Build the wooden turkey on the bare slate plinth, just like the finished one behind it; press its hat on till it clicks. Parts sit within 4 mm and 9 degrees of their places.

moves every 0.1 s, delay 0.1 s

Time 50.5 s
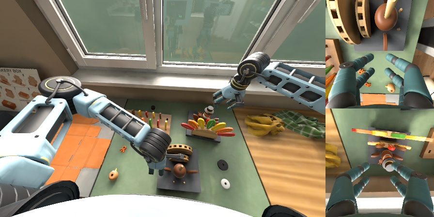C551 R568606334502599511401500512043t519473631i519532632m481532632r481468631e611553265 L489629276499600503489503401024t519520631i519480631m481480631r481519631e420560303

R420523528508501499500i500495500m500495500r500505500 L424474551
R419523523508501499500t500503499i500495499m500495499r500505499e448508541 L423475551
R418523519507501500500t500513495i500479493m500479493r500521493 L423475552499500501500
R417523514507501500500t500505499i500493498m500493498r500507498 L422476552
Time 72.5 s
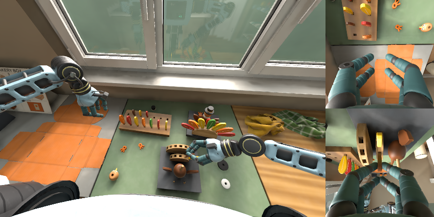C551 R528628282424564506491499400003t518491631i519510631m481505630r481495630e624560234 L421607324500600500489500401024t519520631i519480631m481480631r481520631e375552263

R498503499
hold
hold
hold
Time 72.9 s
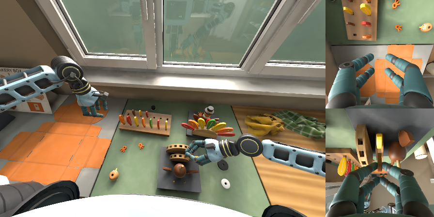C551 R527629282424565506491499400003t518491631i519510631m481505630r481495630e623560236 L421606324500600500489500401024t519520631i519480631m481480631r481520631e375552263

Rt500507497i500487494m500490495r500510495 L504502501500496501500t500502501i500498500m500498500r500502501
R499499499t501500500i500501500m500501500r500501500 L510504503500491502500
R500499499t500498500i500502500m500502500r500498500 L522509508500481504500t500502500r500502500
R501498500t500496500i500504500m500504500r500496500 L533514513499472506500
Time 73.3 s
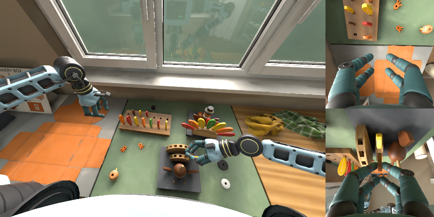C551 R527629282424565506491499400006t519490631i519511632m481507630r481494630e623560236 L423607325499600500494500400027t519522631i519478631m481479631r481521631e375552264

R505495499t500490500i500509499m500510500r500489500 L544520517499463508500
R510489499t500490500i500509499m500511500r500489500 L551523520498456510500e543494559
R515479499500500498500t500495500i500506500m500509501r500491501 L556525522497452511500
R518470501500500494500i500502500r500495501 L558526523496450511500
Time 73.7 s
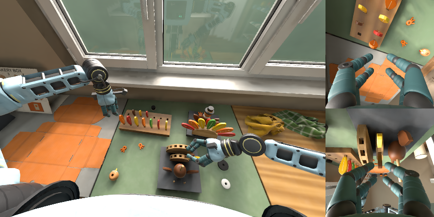C551 R529627282424565506491499400023t519480631i519519631m481516630r481484630e624560234 L436613330491599496532499405029t519522631i519478631m481478631r481522631e383550278

R525467510499500486500r500497501 L558526524494450510500
R533468521499500478500 L558527524493450508500
R546471534498500469500m500501500 L556527523493451507500
R556473544497500462500r500499500e496481534 L554526522493453506500
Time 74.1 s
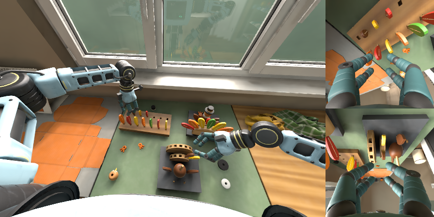C551 R537617285435576505491499400024t519480631i519520631m481519631r481481631e624557228 L453621338485597482576499435029t519522631i519478631m481478631r481522631e402551295

R562474549497500459500e492477546 L547524519493458504500
R563476550497501458500e489473550 L539522516494465503500
R557479546498501461500e488476546 L528519511496474501500
R548482539498501466500 L518515507498483500500
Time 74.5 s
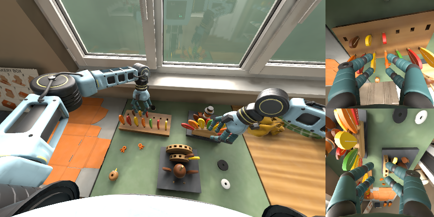C551 R556611299470595502491499400024t519480631i519520631m481520631r481480631e622552238 L467629343491595469596501473029t519522631i519478631m481478631r481522631e422558303

R536486529498501474500 L510511503
R524490520499500482500 L504508501
R514494511500500489500 L501505500500499500500
R507497505500500494500
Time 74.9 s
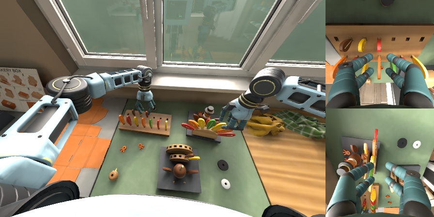C552 R568607308497600500490500401024t519480631i519520631m481520631r481480631e619547249 L471633344494594467599500484029t519522631i519478631m481478631r481522631e428561304

L499501499
hold
hold
hold
hold
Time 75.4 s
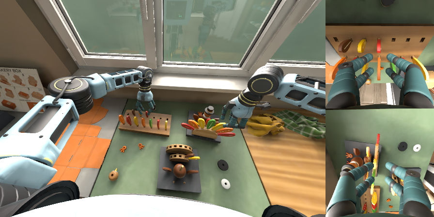C551 R570606309500600500490500401024t519480631i519520631m481520631r481480631e619546250 L471633344494594466599500484029t519522631i519478631m481478631r481522631e429562304

hold
R498500499 L498500499
L497500499
hold
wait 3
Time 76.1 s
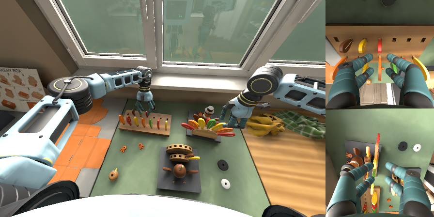C551 R569607309500600500490500401024t519480631i519520631m481520631r481480631e618546251 L471633344494594466599500484029t519522631i519478631m481478631r481522631e428562304

L499509499500499500500t500495500i500505500m500506500r500495500
L498518499
L498522499t500495500i500505500m500506500
L499519499500499499500t500495500i500505500m500506500r500495500
L499512499t500495500i500505500m500506500r500495500
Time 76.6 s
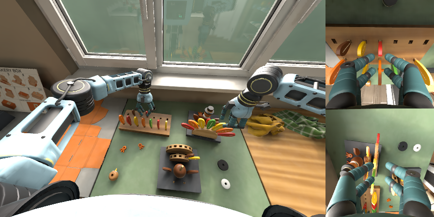C551 R569607309500600500490500401024t519480631i519520631m481520631r481480631e618546251 L470637345494594466599500485019t519518631i519482631m481484631r481518631e429564304

Lt500495500i500505500m500506500
L499502499501500500500t500495500i500505500m500506500r500495500
Lt500495500i500505500m500506500r500495500
Lt500497500i500506500m500506500r500495500
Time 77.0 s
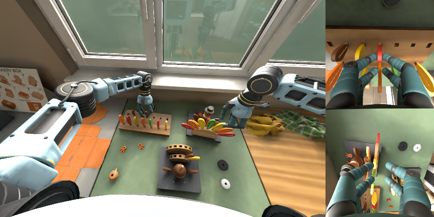C551 R569607309500600500490500401024t519480631i519520631m481520631r481480631e618546251 L470640345495594466599500485008t519512631i519488631m481490632r481513631e430566304

Lt500501500i500500499r500495500
Li500500499r500495500
Lt500496499i500506498m500505498r500497499
Lt500490496i500515494m500513493r500489494
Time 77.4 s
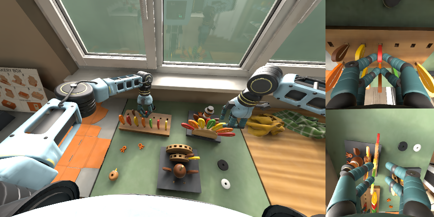C551 R569607309500600500490500401024t519480631i519520631m481520631r481480631e618546251 L470640345495594467599500485008t519512632i519488632m481494632r481508632e430566304

Lt500485493i500522489m500521487r500481489
Lt500484492i500524488m500523486r500479488
hold
hold
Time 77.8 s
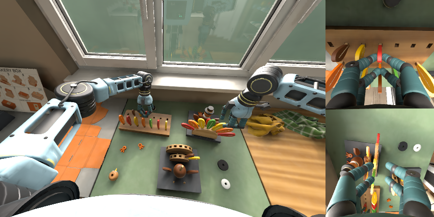C551 R569607309500600500490500401024t519480631i519520631m481520631r481480631e618546251 L470641345495594467599500485003t519509631i519490631m481496631r481507631e430566304

L499492499
L499482499
L500464499500502500500
L500448498500504500500
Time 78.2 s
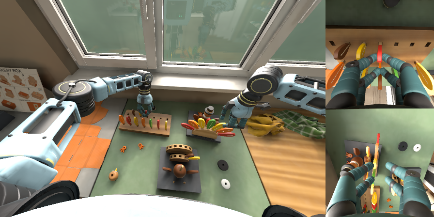C552 R569607309500600500490500401024t519480631i519520631m481520631r481480631e618546250 L470638345495594467599500485003t519509631i519490631m481497631r481507631e429565304

L500437497500508500500
L502435494500512500500
L511442482499520500500
L522452467499528500500
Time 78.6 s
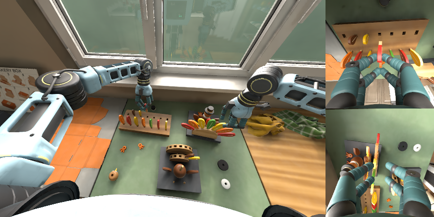C551 R569607309500600500490500401024t519480631i519520631m481520631r481480631e618546251 L471618343491594468597500474003t519509631i519490631m481497631r481507631e426554304

L535465450499537500500
L543477437500542500500
L549487429499545500500
L551495425499546500500e530491503
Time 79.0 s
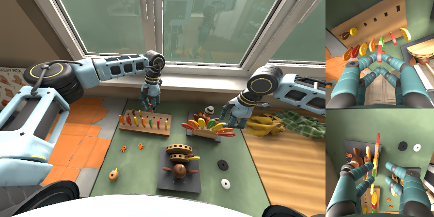C551 R569607309500600500490500401024t519480631i519520631m481520631r481480631e618546251 L481609330481594473582500443003t519509631i519490631m481497631r481507631e426550304

L552500424499546501500
L552503423499546500500
L552505423499545500500
L550507425499544500500
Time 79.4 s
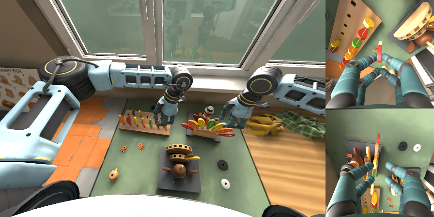C551 R569607309500600500490500401024t519480631i519520631m481520631r481480631e618546251 L497609308469594485545501411003t519509631i519490631m481497631r481507631e436547305

L545509432499540500500
L539511441499535499500
L528516456499527499500
L518521471499519499500
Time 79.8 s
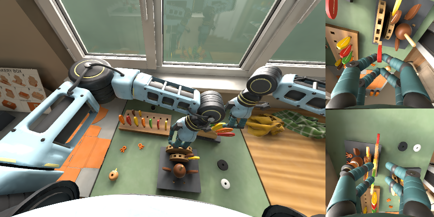C551 R569607309500600500490500401024t519480631i519520631m481520631r481480631e618546251 L511612286465594500501501400003t519509631i519490631m481497631r481507631e456549302

L508523484499512499500
L503521493
L500516497
L500510498
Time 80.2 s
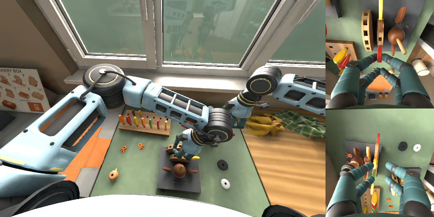C551 R569607309500600500490500401024t519480631i519520631m481520631r481480631e618546251 L514618283466594503491500400003t519509631i519490631m481497631r481507631e460551301

L499506499
L499503499
hold
L499501499
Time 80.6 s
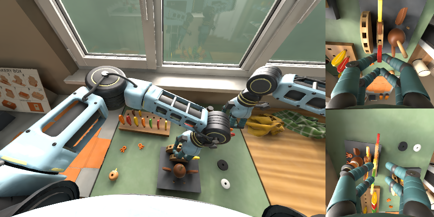C551 R569607309500600500490500401024t519480631i519520631m481520631r481480631e618546251 L514620283466594503491500400003t519509631i519490631m481497631r481507631e460552301

hold
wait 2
L498502500
L497503501
L497505501
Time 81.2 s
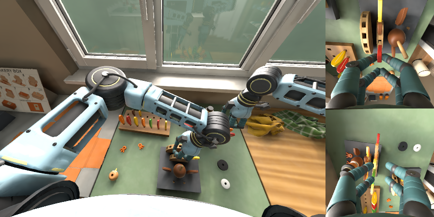C551 R569607309500600500490500401024t519480631i519520631m481520631r481480631e618546251 L514621283466594503491500400003t519509631i519490631m481497631r481507631e460553301

L498505501
L498506500
L499507499501500500500
L499509498502500500500
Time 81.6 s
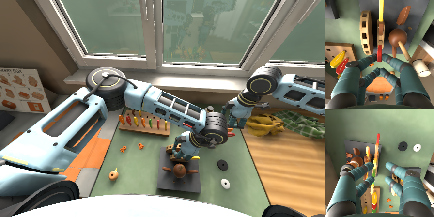C551 R569607309500600500490500401024t519480631i519520631m481520631r481480631e618546251 L513623283466594503491500400003t519509631i519490631m481497631r481507631e460553301

L499510497503500500500
L499511497503500500500
L499511497503500500500
L499509498
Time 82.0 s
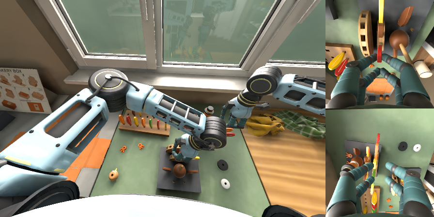C551 R569607309500600500490500401024t519480631i519520631m481520631r481480631e618546251 L513626283466594506491503400003t519509631i519490631m481497631r481507631e461555301

L499505498
hold
hold
hold
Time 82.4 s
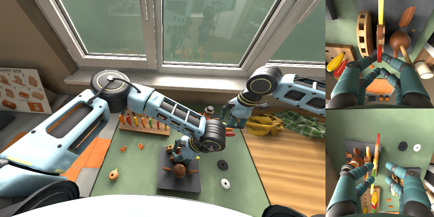C551 R569607309500600500490500401024t519480631i519520631m481520631r481480631e618546251 L513628282466594507491504400003t519509631i519490631m481497631r481507631e462555301

Lt500492497i500513495m500511494r500489495
L499499499t500501500i500501500m500501500r500501500
Lt500502500i500498500m500498500r500502500
L499498499t500504500i500496500m500496500r500504500
L499492499t500510500i500490500m500486500r500510500
L499484499t500513500i500488499m500484500r500512500
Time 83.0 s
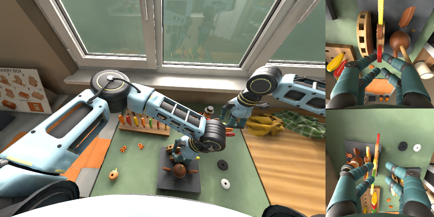C551 R569607309500600500490500401024t519480631i519520631m481520631r481480631e618546251 L513627282466594507491504400010t519513631i519487632m481493631r481510631e462555301

L498473500501498500500t500507500i500492499
L495467502500495500500
L486470512500489500500
L474479525500482500500
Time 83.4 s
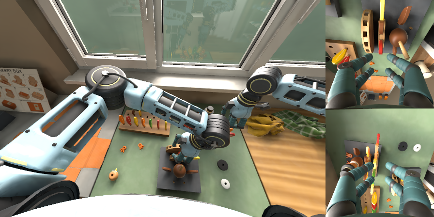C551 R569607309500600500490500401024t519480631i519520631m481520631r481480631e618546251 L513620283466594506493504400029t519522631i519477631m481479631r481521631e460552301

L459490541499473500500i500501500
L447498553499466500500
L439504560499462500500
L434507563499460500500
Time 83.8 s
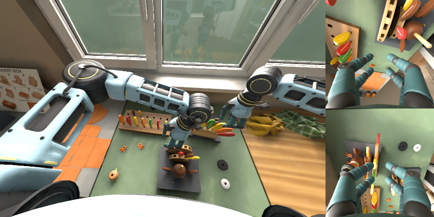C551 R569607309500600500490500401024t519480631i519520631m481520631r481480631e618546251 L501616295466594495521503402028t519522631i519478631m481478631r481522631e447550304

L433508564500459500500
L432509565500459500500
L432510565500459500500
L432511565500460500500
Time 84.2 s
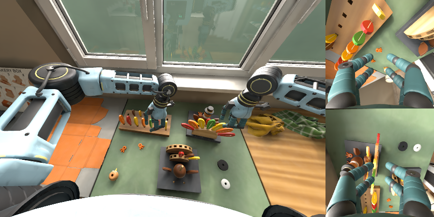C551 R569607309500600500490500401024t519480631i519520631m481520631r481480631e618546251 L479619317473594479565501424028t519522631i519478631m481478631r481522631e423552303

L432512565500460500500e469507491
L433512564500460500500e479507493
L437513560500462500500
L444514553501466500500
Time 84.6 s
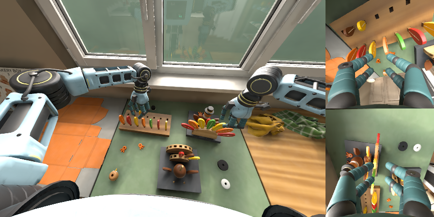C551 R570607309500600500490500401024t519480631i519520631m481520631r481480631e619546251 L462622335484594470588500453028t519522631i519478631m481478631r481522631e416554301

L457518540501473500500
L470522527501480500500
L484523514501488500500
L493521506
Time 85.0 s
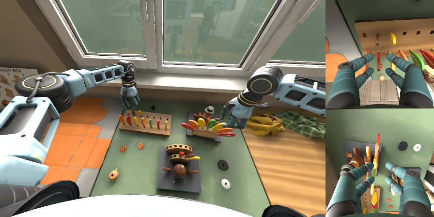C551 R570607309500600500490500401024t519480631i519520631m481520631r481480631e619546250 L449628347494594466598500481028t519522631i519478631m481478631r481522631e415557301

L498516502
L499511500
L500507499
L500504499
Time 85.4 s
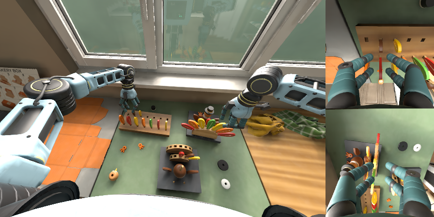C551 R569607309500600500490500401024t519480631i519520631m481520631r481480631e619546251 L448633348495594466599500484028t519522631i519478631m481478631r481522631e416560301

hold
hold
hold
L501509498501499500500t500495500i500504500m500506500r500495500
L502518497
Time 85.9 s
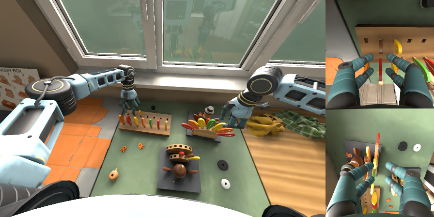C551 R569607309500600500490500401024t519480631i519520631m481520631r481480631e619546251 L448634349495594466599500484027t519522631i519478631m481478631r481521631e417561301

L502523497t500495500i500504500m500506500r500495500
L501520498t500495500i500504500m500506500r500495500
L500513499t500495500i500504500m500506500r500495500
Lt500495500i500504500m500506500r500495500
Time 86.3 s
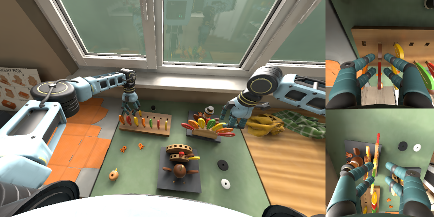C551 R570607309500600500490500401024t519480631i519520631m481520631r481480631e619546251 L449639348495594467599500485017t519516631i519483631m481485631r481516631e418564301

Lt500495500i500504500m500506500r500495500
Lt500495500i500504500m500506500r500495500
Lt500495500i500504500m500506500r500495500
Lt499500500i500499500r500495500
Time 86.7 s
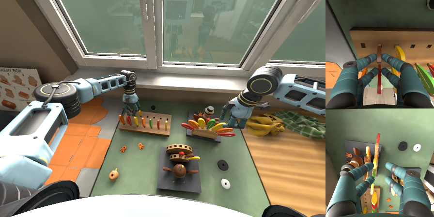C551 R569607309500600500490500401024t519480631i519520631m481520631r481480631e619546251 L449641348495594467599500485007t519510631i519487631m481493631r481510631e418565301

Lt500499500i500501500m500501500r500497500
Lt500493497i500510496m500509495r500492496
Lt500488494i500519492m500517490r500484491
Lt500485492i500524488m500522486r500479487
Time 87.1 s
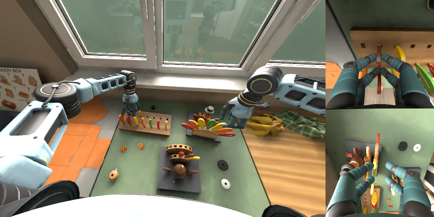C551 R570607309500600500490500401024t519480631i519520631m481520631r481480631e618546251 L449641348495594467599500485006t519509631i519487631m481494632r481507631e418565301

Lm500521487r500480488
hold
hold
L500492498
L500482498
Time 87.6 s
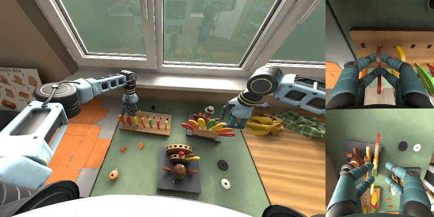C551 R569607309500600500490500401024t519480631i519520631m481520631r481480631e619546251 L449641348495594467599500485003t519507630i519488631m481496630r481506630e418565301

L500462498501502500500
L500446498501504500500
L501435497503508500500
L504435493504512499500
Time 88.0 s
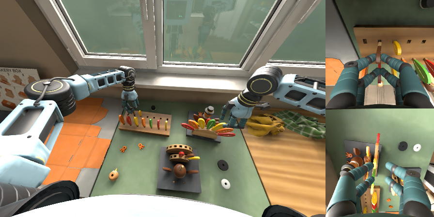C552 R570607309500600500490500401024t519480631i519520631m481520631r481480631e619546250 L449633348494595468599500484003t519507630i519488631m481496630r481506630e415560301

L514444479506520498500
L526456463508529497500e477474488
L538472446511537495500e478479488
L547484434512542493500
